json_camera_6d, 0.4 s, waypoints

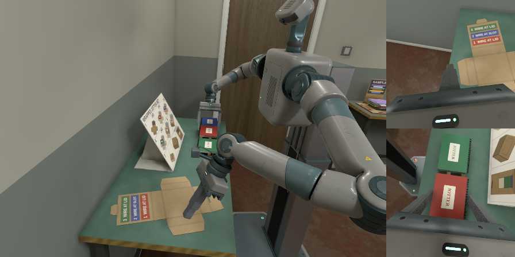R 94 4 1484, -8 100 -4, -99 -8 7, 112. L -15 264 734, -49 83 27, -23 -42 88, 0. Base. Camera 670, 5 -91 -42
{"right": {"position": [0.094, 0.004, 1.484], "rotation": [-0.066, -0.043, -0.997, -0.994, -0.081, 0.069], "gripper": 0.112}, "left": {"position": [-0.015, 0.264, 0.734], "rotation": [-0.843, -0.365, -0.395, -0.231, -0.417, 0.879], "gripper": 0.000}, "base": [0.000, 0.000, 0.000]}

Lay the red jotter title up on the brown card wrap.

{"right": {"position": [0.058, 0.045, 1.335], "rotation": [0.015, -0.042, -0.999, -0.999, -0.050, -0.013], "gripper": 0.102}, "left": {"position": [-0.016, 0.264, 0.734], "rotation": [-0.843, -0.365, -0.395, -0.231, -0.417, 0.879], "gripper": 0.000}, "base": [0.000, 0.000, 0.000]}
